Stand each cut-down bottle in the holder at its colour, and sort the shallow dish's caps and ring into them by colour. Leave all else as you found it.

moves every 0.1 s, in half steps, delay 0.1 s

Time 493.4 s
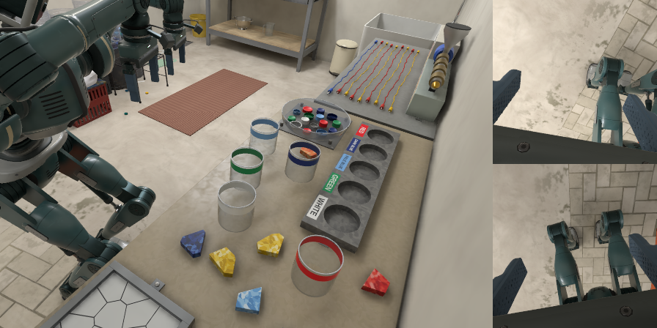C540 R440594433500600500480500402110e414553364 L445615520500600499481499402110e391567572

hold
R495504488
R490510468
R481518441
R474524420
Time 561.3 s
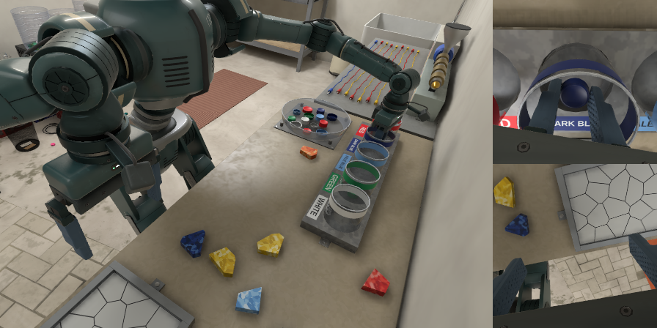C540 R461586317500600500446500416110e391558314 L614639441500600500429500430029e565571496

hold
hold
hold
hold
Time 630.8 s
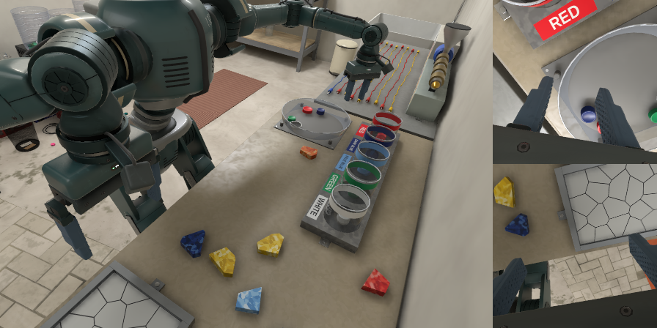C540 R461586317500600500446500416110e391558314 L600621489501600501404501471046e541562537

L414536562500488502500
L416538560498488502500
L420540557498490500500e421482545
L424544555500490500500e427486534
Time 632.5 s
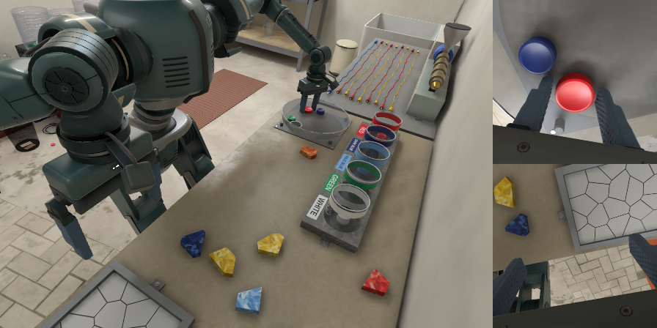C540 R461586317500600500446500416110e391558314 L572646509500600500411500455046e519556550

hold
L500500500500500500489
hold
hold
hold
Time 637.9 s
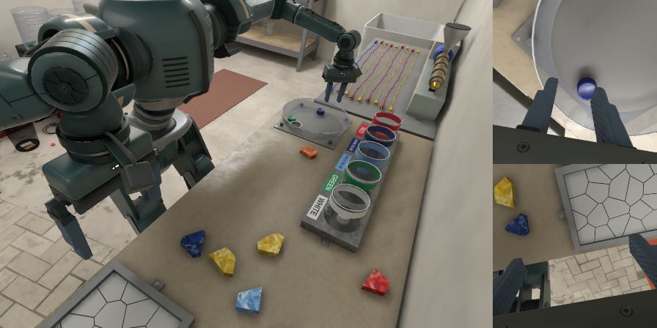C540 R461586317500600500446500416110e391558314 L588633504500600500400500497037e528558546

L483528514
hold
hold
hold
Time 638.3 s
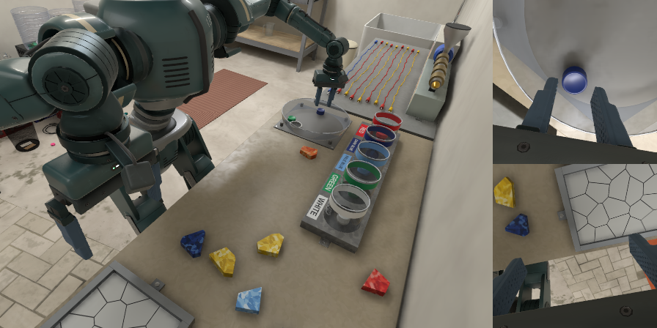C540 R461586317500600500446500416110e391558314 L585637506500600500400500500037e526558547

hold
hold
L500528500500498500500
L500552500500496500500
L500544500
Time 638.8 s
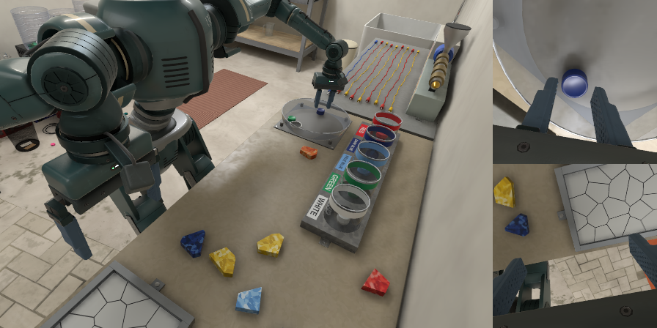C540 R461586317500600500446500416110e391558314 L585643506499600500400499499037e528558546

L498524500
hold
hold
L500500500500500500490
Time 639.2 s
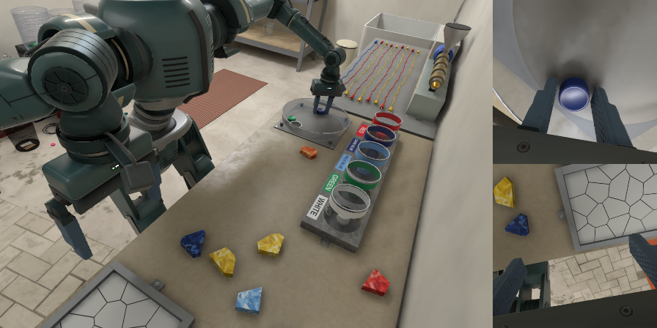C540 R461586317500600500446500416110e391558314 L585646506500600500400500499037e529559545

hold
hold
hold
L500496500
L500480500500500500497
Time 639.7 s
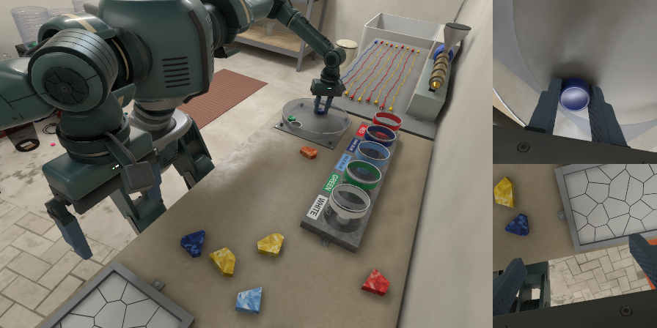C540 R461586317500600500446500416110e391558314 L585646506500600500400500499029e529559546

L500466500
L500474500
hold
hold
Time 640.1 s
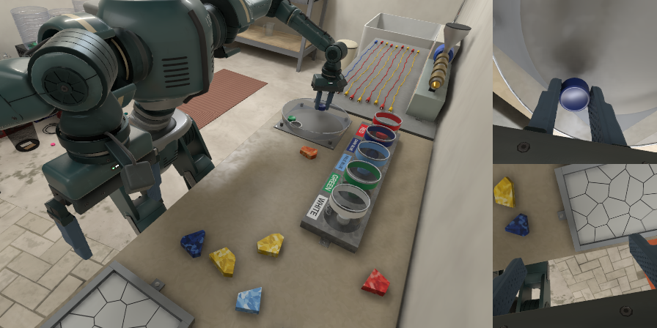C540 R461586317500600500446500416110e391558314 L585641506500600500400500499029e527558546

hold
L500476500
L503452494e491502507
L517436472500494500500
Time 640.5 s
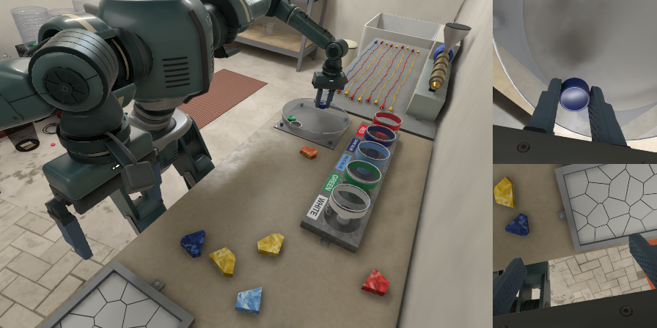C540 R461586317500600500446500416110e391558314 L585636506500600500400500499029e526558547

L534434446500488500500
L546442428500484500500
L551454420500484500500
L553460415500486500500
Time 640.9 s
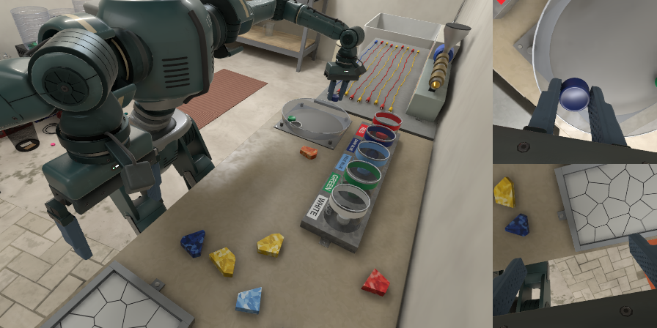C540 R461586317500600500446500416110e391558314 L594623492500600500401500488029e536561540

L552462412500486500500
L548468408500484500500e570508430
L545472404500484500500e564498426
L539480403500486500500e558498423
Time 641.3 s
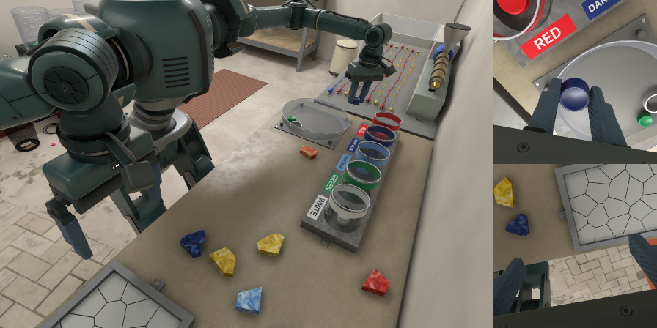C540 R461586317500600500446500416110e391558314 L605616472500600500403500476029e551563525

L535486399500486500500e553502417
L531494400500484498500e547508414
L531502400500484498500e540508411
L525528417500484500500e531510420
